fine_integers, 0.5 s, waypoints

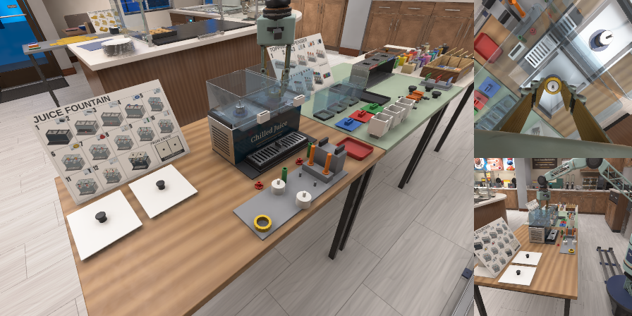R 805 -571 206, 0 0 -100, 97 23 0, 45. Base. Camera 518 269 558, 39 -69 -61, -89 -45 -6
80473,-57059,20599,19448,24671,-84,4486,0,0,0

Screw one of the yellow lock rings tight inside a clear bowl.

80478,-57040,20581,27591,15010,-79,3476,3,-1,0
